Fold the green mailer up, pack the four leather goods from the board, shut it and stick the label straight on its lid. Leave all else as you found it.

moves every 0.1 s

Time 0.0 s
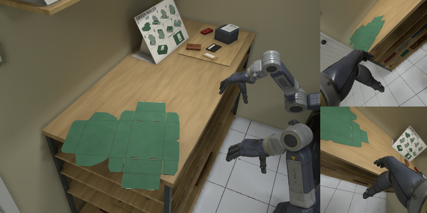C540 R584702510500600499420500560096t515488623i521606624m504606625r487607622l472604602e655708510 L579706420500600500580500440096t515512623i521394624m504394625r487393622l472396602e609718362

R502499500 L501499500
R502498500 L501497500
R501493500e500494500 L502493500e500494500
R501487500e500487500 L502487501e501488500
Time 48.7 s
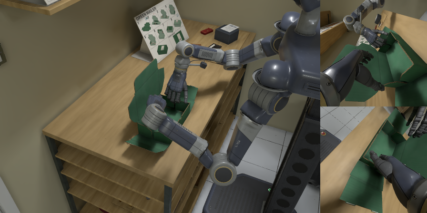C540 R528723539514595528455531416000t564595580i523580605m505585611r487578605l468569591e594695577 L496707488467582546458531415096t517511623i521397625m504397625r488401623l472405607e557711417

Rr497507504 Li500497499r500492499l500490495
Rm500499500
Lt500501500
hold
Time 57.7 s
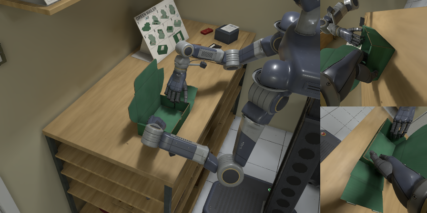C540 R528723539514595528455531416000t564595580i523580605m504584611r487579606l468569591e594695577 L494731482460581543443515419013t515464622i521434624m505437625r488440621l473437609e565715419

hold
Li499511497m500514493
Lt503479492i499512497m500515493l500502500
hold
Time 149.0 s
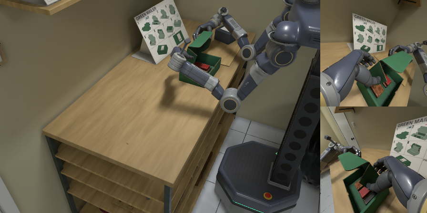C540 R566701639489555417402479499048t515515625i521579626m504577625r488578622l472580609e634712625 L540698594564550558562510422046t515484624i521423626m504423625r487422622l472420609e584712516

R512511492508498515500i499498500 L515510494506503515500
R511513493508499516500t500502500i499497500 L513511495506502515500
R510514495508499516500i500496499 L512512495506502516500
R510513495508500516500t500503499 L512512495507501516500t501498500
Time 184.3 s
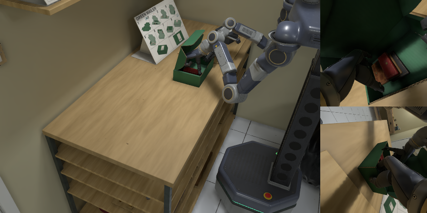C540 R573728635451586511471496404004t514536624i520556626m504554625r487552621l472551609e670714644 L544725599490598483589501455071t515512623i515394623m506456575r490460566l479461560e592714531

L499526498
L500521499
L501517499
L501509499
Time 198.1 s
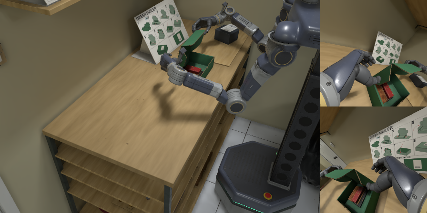C540 R562694659460537416408489539046t515516625i521577626m504577625r488578622l472580610e664711649 L522694578544537582585512449046t515483624i521423625m504422625r488422622l472420609e590715518

R501499499
R496499495501498499500 L502500505498502500500
R486498484505494497500 L504498520494506502500
R481498474508490496500e484486517 L508497530493510504500
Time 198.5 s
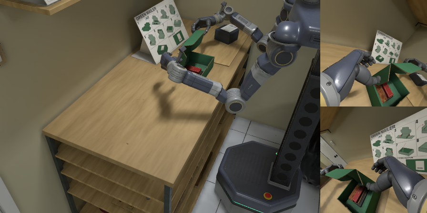C540 R560694656464540416407489535046t515516625i521577626m504577625r488578622l472580610e661709651 L523694582546540579583510446046t515483624i521423625m504422625r488422622l472420609e588714518

R487499470507487498500 L515499527495513504500
R495501471505486501500 L519502521497513505500
R498502472505488504500 L520502518499512507500
R500501476507490507500 L518502514501510509500
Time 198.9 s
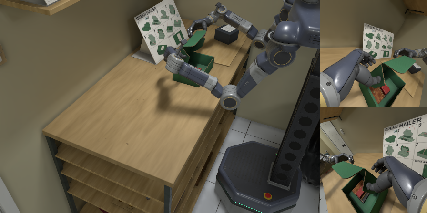C540 R556694645479547414402488517046t515516625i521577626m504577625r488578622l472580610e656706654 L529694591556548568572512432046t515484624i521423625m504422625r488422622l472420609e584712521

R504501484508492510500 L515501505504508512500
R509501490509495513500t501501500 L513501498505506515500
R511502492509496514500 L513502496505504516500
R511502492509496513500 L514502495505504515500
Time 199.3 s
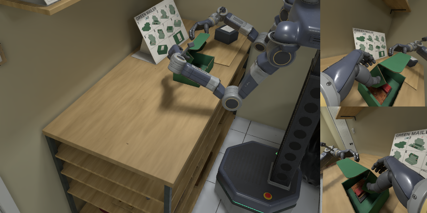C540 R559696639479556420405468503046t514516625i521577626m504577625r488578622l472580610e657709650 L535696593552556565559532426046t515484624i521423625m504422625r488422622l472420609e588714521

R511503492509496513500 L513503495505503515500t501499500
R512505492509497514500 L513505495506502516500
R513508492509498515500 L513508494507502516500
R513510493509499515500 L513510494507501516500
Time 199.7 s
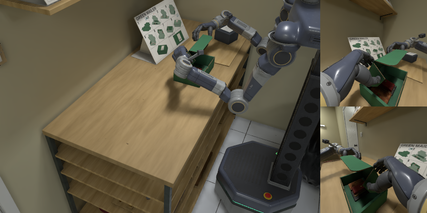C540 R563698636470561427414449493046t515516624i521578626m504577625r488578622l472580610e662714643 L540698591541561568546551427046t515484624i521423625m504422625r488422622l472420609e595717519

R511513493508499516500e513511479 L511513495507500516500
R507517495507500516500 L508517496507500516500
R501521498507500514500t501501499 L502521499507500514500
R496523501506500512500i500498499 L496522502506501512500
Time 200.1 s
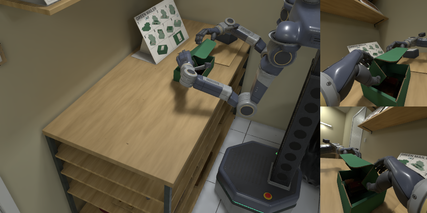C540 R566705635456561435428432486047t515516624i521579626m504577625r488578622l472580610e666718634 L543705590526561575532567433046t515484624i521422626m504422625r488422622l472420609e604720518

R493521504505499510500i499497499 L492520503505501510500
R493518504504499507500t500501500 L492517502504500507500
R497514502t500500501i500499500r500499500 L496514501502500504500
R500510499t500504500i500498500m500499500r500495500l500495499 L500510500
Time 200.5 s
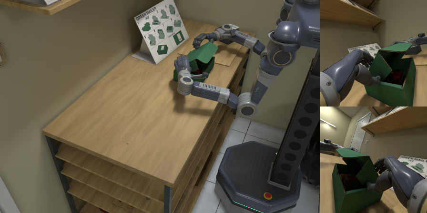C540 R563713637450559437436426482046t516517624i521580625m504577625r488578622l472580610e665719633 L539713591520559578524574437045t516483624i521422626m504422625r488422622l472420609e605720518

R501506499t499504500i500496500m500498500 Lt499501501
Rt499500500i500496500 L501504500i500502500
Rm500499500l500499500 Lt499504501i500503500
Rt499497501i500497500 Lt498506500
R500501500t499498500i500498500 L501504501t498507500
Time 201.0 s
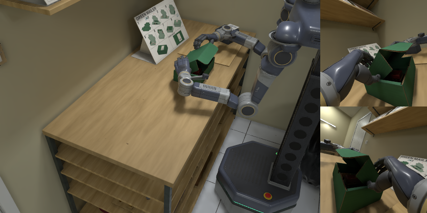C540 R563714637449559437436426481043t516521624i521581625m504577626r488573622l472575609e665719633 L540714590520560578523574437042t517479624i521421626m504422625r488422622l472420609e605720518

R501497504t499500500i500499500m500499500 L501507501t497508500i500504499
R504490513t500499500i500501500m500501500r500501500l500502500 L501508501t497509501
R510482525t500499500i500502500m500502500r500502500 Lt496510501
R514473527500503498500t500496500i500501500m500503500r500506500l500506500 L502507502t495512501i500506499
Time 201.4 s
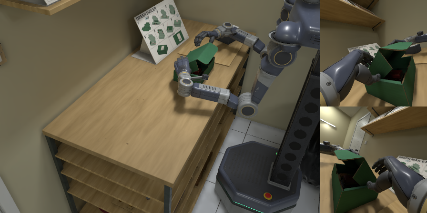C540 R565710642450560438435426481045t516520624i521582625m504577626r488574622l472576609e665717636 L539714590519559578523575438041t518478624i521420625m504422625r488422622l472420609e605721518

R514461515501511492500i500498500r500506500l500506500 Lt494513501
R513453499503517486500t500496501i500497500e512500502 Lt494514501i499507500
R512452483503518484500 Lt493515500
R509458472503519484500t500498500 Lt493516500i499507500
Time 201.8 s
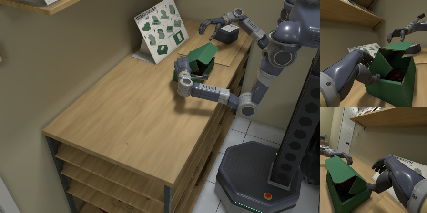C540 R571692644450571450421439494049t516515625i521580625m504579626r488580622l472582609e668717638 L539714590519559578524574438042t517478624i521421625m504422625r488422622l472420609e605721518

R505468461503519484500 Lt493517500i500507499
R501478453502519484500 Lt492518500i500507499
R495488449502519484500 L501508501t492518500i500507499
R490497449502519484500 Lt492519500
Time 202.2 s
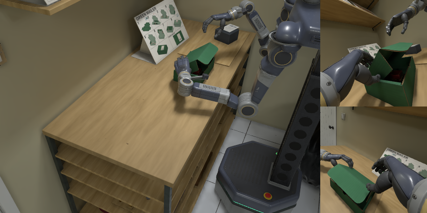C540 R572683625458584467409461516050t515514624i521580625m504579626r488580622l472582609e662713644 L540714590519559578524575438042t517479624i521422625m504422625r488422622l472420609e605721518

R485504451502519484500 Lt491520499
R480510454503520485500 Lt491520499
R474515458503520485500e430468493 Lt491521499i500507500
R476514466502516487500e444473486 Lt496509501i500503500r500505500l500505500
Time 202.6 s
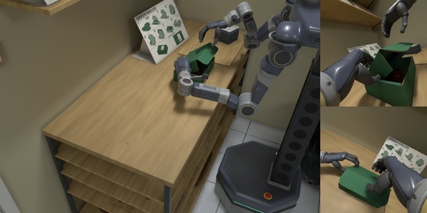C540 R564687606472594481411482542050t515514624i521580625m504579626r488580622l472582609e634701648 L539714591520559578524574438043t517481624i521423625m504422625r488422622l472420609e605720518

R487508482501509493500 Lt498500500i500503500m500502500l500506500
R497502495 Lt498496499i500504499
Lt497501500i500505499
hold
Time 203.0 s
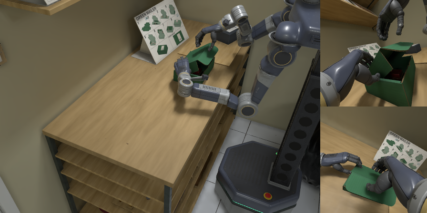C540 R561689601476596484414487549050t515514624i521580625m504579626r488580622l472582609e626698645 L539715590520559578524574437038t518475623i521421625m504424625r488427622l472426609e605721518

Lt497506501i500504500m500499500
Lt497507501i500503500
R500501501
R500501502 Lt497508501i500503500
hold
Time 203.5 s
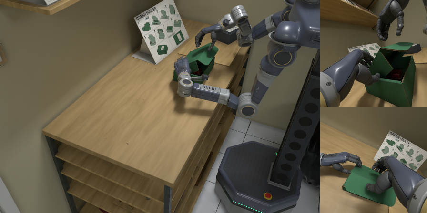C540 R560690601476596484413487548050t515514624i521580625m504579626r488580622l472582609e627698645 L539715590519559578524574438039t518476623i521420625m504423625r488427622l472426609e605720518

Lt497509501i500502500
hold
R501501500t500502500i500498500m500498500r500498500l500498500
R500516496t500504500
R500533491t500502500
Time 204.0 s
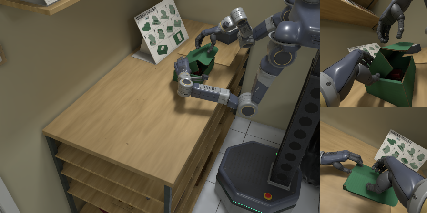C540 R560695600476596483413487548046t516517624i521578625m504578626r488578622l472580609e629700644 L539715590519559578524574438039t518476623i521420625m504423625r488427622l472426609e605720518

R500529492500499500500i500499500
R500512497
R500502500501500501500t499500500 L500500499
R501501501 L497494496
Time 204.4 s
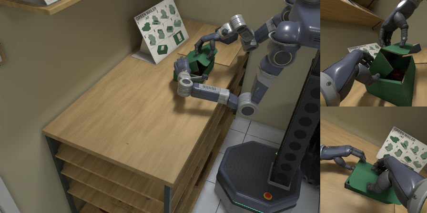C540 R560700599476596484413486548046t515516624i521577625m504577626r488578622l472580609e633704642 L539714590520560578524574437041t517478623i521421625m504423625r488427622l472426609e605720518

R501501500 L491487490
R501501500 L486481484t498504501i500501500r500495500l500495500
L479483491496501503500
R501501500t499500501 L473490505491502508500
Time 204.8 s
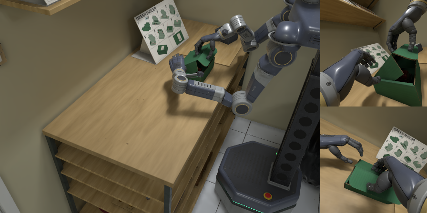C540 R560700599476596484413486548046t515516624i521577625m504578626r488578622l472580609e634704642 L531708586519563575520572434046t515484625i521422625m504423625r488423622l472421609e598718518

Rm501499499 L472499516489502510500
R500501500500500501500 L475507520488502511500
R501501500 L481516519488503511500
R501501500t500500499 L487523516488503511500
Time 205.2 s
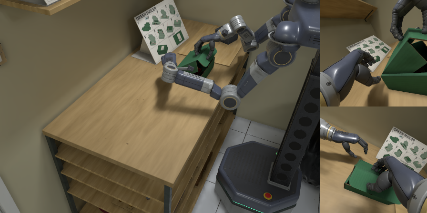C540 R560701599475596484413485548046t515516625i521577625m505577625r488578622l472580609e634705642 L520714594510578562506561421046t515484625i521422625m504423625r488422622l472421609e585712521

R501501500 L494529511488502511500
R501501500 L500531505488502510500
R499502501501501502500m499499501 L508526503492501507500
R496502502501501503500t501501500 L513518503
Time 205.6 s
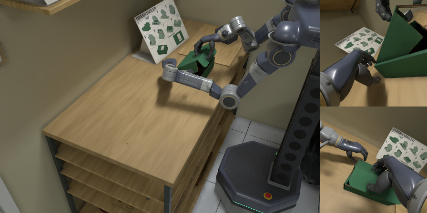C540 R559701599473595485414483548047t515515624i521577625m504577625r488578622l472580609e635705642 L521726596502587550498550413046t515484625i521422625m504423625r488422622l472421609e585711522

R494504504502501504500 L511509502
R493506504502501504500
R493508504502501504500e507503502
R494507504502501504500t500503500 L501500500i500501500
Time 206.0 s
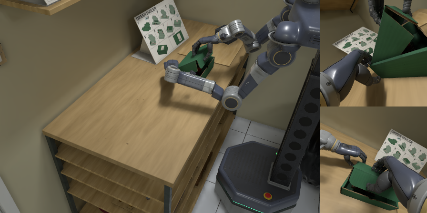C540 R556703601468594488415478549047t515515624i521577625m504577626r488578622l472580609e637707643 L522728596501586550498550414046t515484625i521422625m504423625r488422622l472421609e587713521

R496505502501501503500m500501500
hold
Rt499504500 L501500500
R500500501
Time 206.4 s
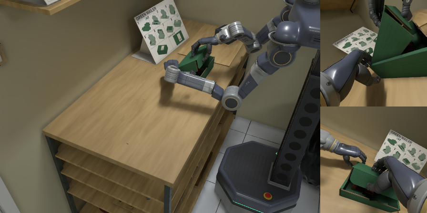C540 R555705602466593489416476549047t515515624i521577625m504577626r488578622l472580609e639707643 L523728596501586550498550414046t515484625i521422625m504423625r488422622l472421609e587713521

hold
Rt500504500
R500501501501501501500
R503507500503502505500t500505500
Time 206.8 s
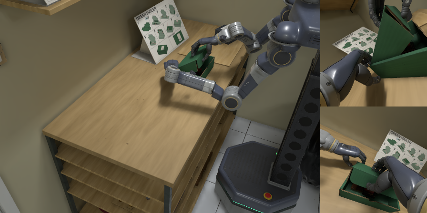C540 R555705602465593490417474549047t515516624i521577625m504578626r488578622l472580609e639707643 L522728596502586550498550414046t515484625i521422625m504423625r488422622l472421609e587713521

R507514498505503509500t499505500
R509519497505504511500 Li501502501
R509520497505504512500
R507513496501501503500m500498500 Li501502500
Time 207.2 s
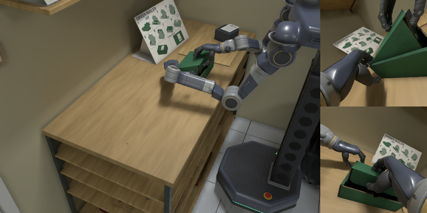C540 R558712600451587499424458551048t515516625i521577625m504580626r488580622l472580609e652715637 L522728596501586550498550414046t515484625i521422626m504423625r488422622l472421609e587713521

R503504495496498491500
R500501496492496485500m500496499r499497500
R500503498491495483500m500495499r500496500
R501506499492495485500m501494499r500496500e484490509
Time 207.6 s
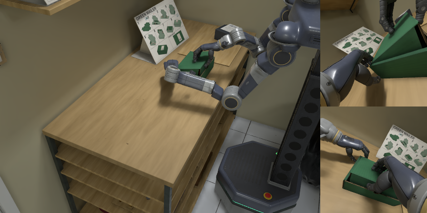C540 R558712600467594489416477550049t514515625i521577625m504580626r487580622l472580609e645712639 L522728597502586550498550414046t515484625i521423626m504423625r488422622l472421609e587713522

R501509499494496488500t501506499r500496500
R500513500496498492500t501507499r500496500
R500515500t501506499m500497499r500496500l500499500
R500512500t501508499i500498500m499499500r500493500l500494500
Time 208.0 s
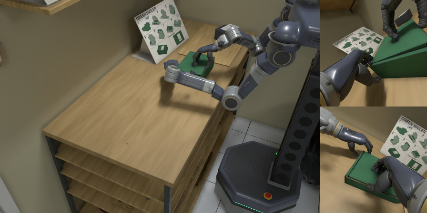C540 R559717599479596483413489547046t514515624i521577625m505575625r487578622l472579609e644711640 L522728596501586550498550414046t515484625i521423626m504423625r488422622l472421609e587713522

Rt501508499i500496500r501494500
hold
Rt501505500i500499500 Li500501499
R501501499 Lt500497500m500503500r500503500l500502500
R500488499t501512498i500497499m500498499 L494491497t501495500i500503500m500501500r500506500l500506500
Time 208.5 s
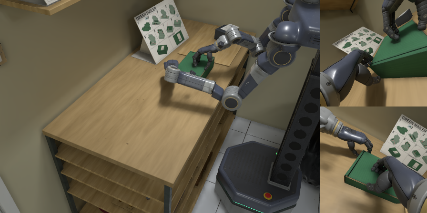C540 R559718600479596483413489547044t515516624i521574625m504576625r488575622l472574609e645712640 L522728596502587550498550414045t515483625i521423625m504424625r488423622l472421609e587713521

R501472500t501513498i500496499 L485480494499501501500t501487498i500507500m500503499
R507470519t501513498i500494499m500496500e495490513 L485470492494501501500t502480496i500511499m500505499r500501500l500501500
R515481543t500509499i500494500m500496500e520499517 L493466492487502501500t501483496i500510499m500506499
R515491538500500501500t499495502i500502501m500501501 L500474494488501501500t499509502i500497501m500500501
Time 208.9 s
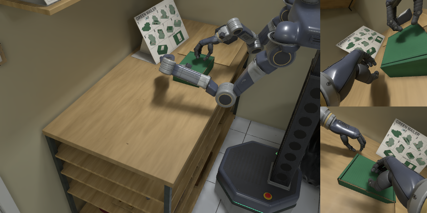C540 R561708608479596482413490547023t516532622i521568624m504572624r488572622l472574609e645709645 L517717593502591542496542409018t517464621i521434624m504429624r488427622l472425609e579707522

R508497516t499491502m500500501 Li500493501
R502499501501499500500 Lt499513502
Ri500501500
R500500499
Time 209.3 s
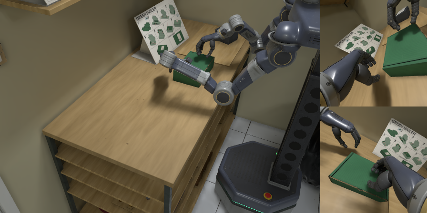C540 R563707612479596483412489547034t515523624i521572625m504572625r488572622l472574609e648710645 L517715592501593537496537407037t515479624i521427625m504427625r488426622l472425609e577706522

Rt500499500 L501499500
hold
R505498505502499501500 L502496498498500500500
R510497515505498503500 L502490495494501500500
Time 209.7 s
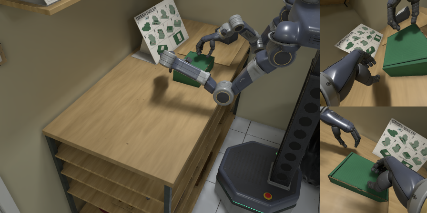C540 R564707613478596484412488546034t515522624i521571625m504572625r488572622l472574609e648710645 L517714592501593536496536407037t515479624i521427625m504427625r488426622l472425609e577706522

R513497523506498504500 L502485493492502501500
R515497525507497505500 L502484492491502501500
R518497528509496506500e536513486 L504485489489501500500
R523497532511495507500e542522461 L507485483488501500500
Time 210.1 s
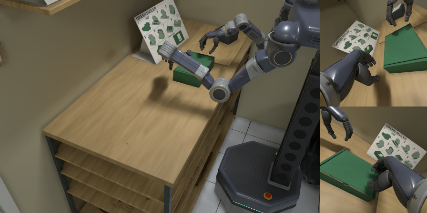C540 R570706625472596494411476540034t515522624i521571625m504572625r488572622l472574609e662714642 L518708588501597523493523403037t515479624i521427625m504427625r488426622l472425609e572702522

R527497535513494507500e540527431 L508486480487502501500
R529498534514495508500e528522411 L506492486491501501500
R529498532513495508500e510510407
R528499533513495508500e495499419 L501500499
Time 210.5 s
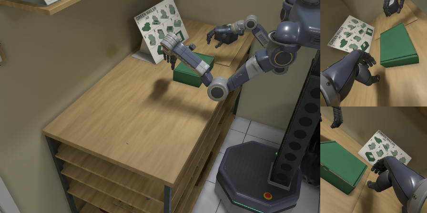C540 R581704640460591508413459527034t515522624i521571625m504572625r488572622l472574609e674723607 L520705582500599510492510401037t515479624i521427625m504427625r488426622l472425609e569699521

R531501535515494508500e489492437
R536502537516494508500e487492459
R540502540517493509500e485495481
R543503543518492510500e486499500
